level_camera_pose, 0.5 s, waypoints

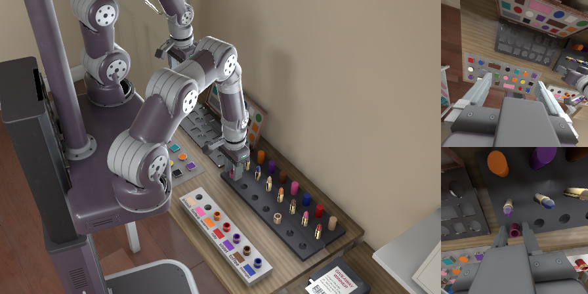R 32 1224 1112, -1 100 -1, 58 0 -81, 34. L -118 1007 1311, 1 100 0, 64 0 -77, 94. Base. Camera 1260, 0 71 71, 100 1 0
R508806528499600499558500419034 L470752578501600500564500423094 B500500500

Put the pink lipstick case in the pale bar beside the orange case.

R508806528499600499558500419015 L470752578500600500564500423094
